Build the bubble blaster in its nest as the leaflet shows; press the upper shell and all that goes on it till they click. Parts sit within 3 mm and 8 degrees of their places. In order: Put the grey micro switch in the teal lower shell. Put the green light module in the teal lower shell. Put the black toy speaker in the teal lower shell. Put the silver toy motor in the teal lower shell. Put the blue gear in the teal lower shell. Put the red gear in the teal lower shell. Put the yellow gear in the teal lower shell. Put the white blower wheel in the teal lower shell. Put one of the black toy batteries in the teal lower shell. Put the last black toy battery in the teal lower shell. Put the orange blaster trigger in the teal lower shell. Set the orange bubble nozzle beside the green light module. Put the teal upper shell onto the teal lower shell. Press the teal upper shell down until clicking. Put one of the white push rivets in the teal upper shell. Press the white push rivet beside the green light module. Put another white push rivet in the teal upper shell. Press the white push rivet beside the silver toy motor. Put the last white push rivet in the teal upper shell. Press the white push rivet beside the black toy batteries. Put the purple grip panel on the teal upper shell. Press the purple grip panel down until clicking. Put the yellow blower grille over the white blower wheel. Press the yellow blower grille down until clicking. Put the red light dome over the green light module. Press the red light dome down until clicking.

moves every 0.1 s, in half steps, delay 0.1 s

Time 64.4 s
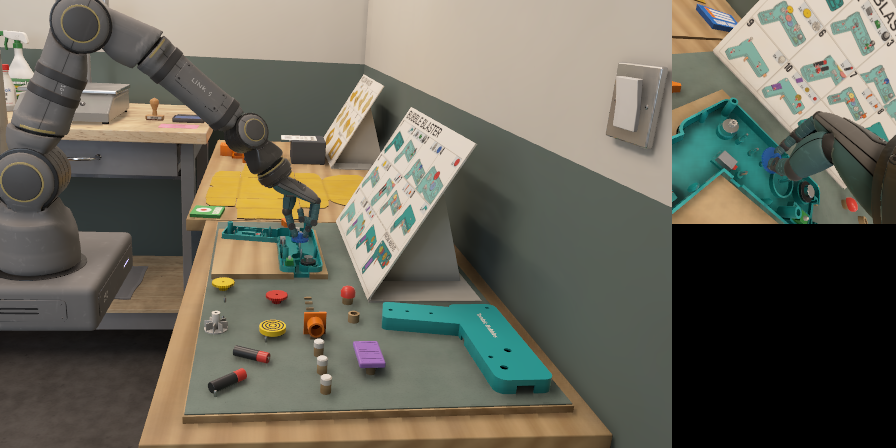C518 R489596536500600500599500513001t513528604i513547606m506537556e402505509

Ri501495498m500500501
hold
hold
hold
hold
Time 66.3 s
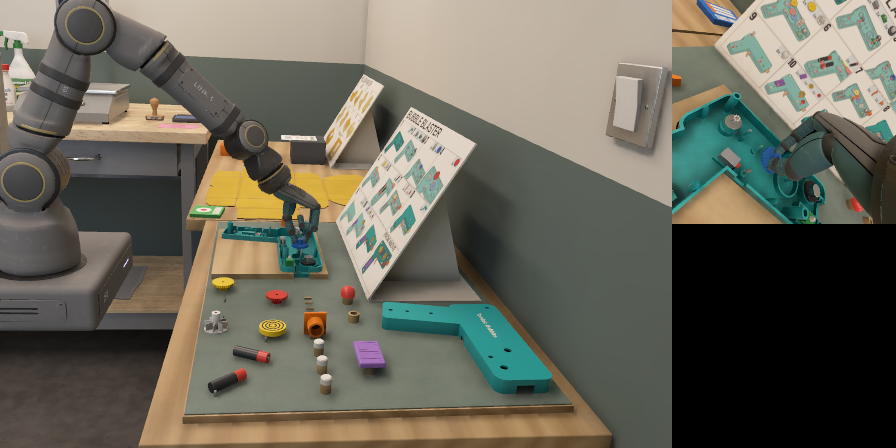C518 R489599536500600500599500513001t513528604i514547605m506537557e404506510

R500510500t500499500i500501500
R498504499t500499500i500501500
R495502497t500498500i500502500
Rt500497500i500503500
R497498497t500497500i499504500
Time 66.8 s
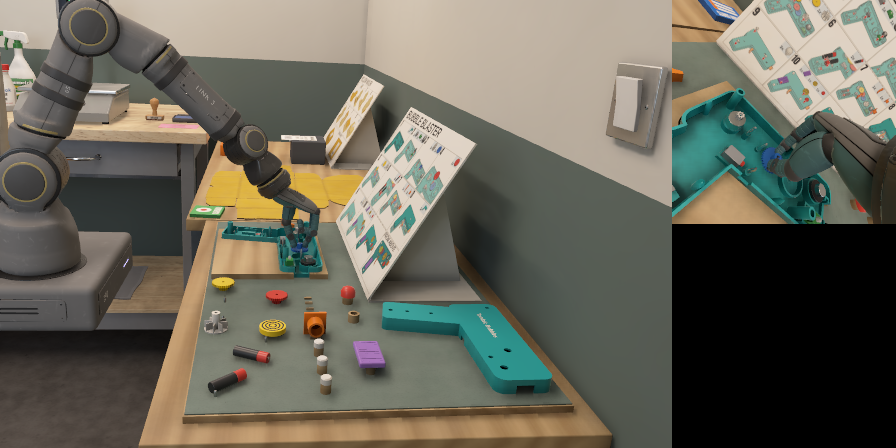C518 R489601536500600500599500513004t513526605i513548606m506537557e404506511

R498474492
R499450480t500498500i499503500
R495442439t500493500i500509500m500500502
R490452395t500488500i500513500
R485468357t500488500i500514500
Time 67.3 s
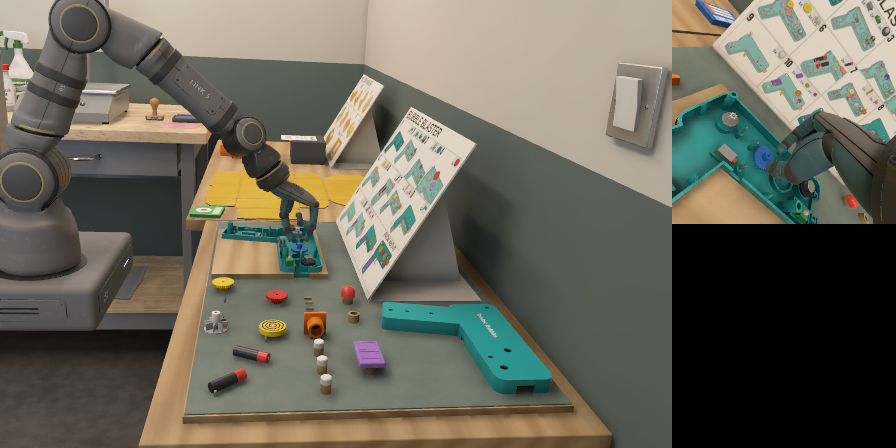C518 R489596533500600500599500513011t513522605i513554606m506537558e401505508

R482480339t500493500m500500502
R483484333i500504500m500500503
R484484331
R484484331
R484488337
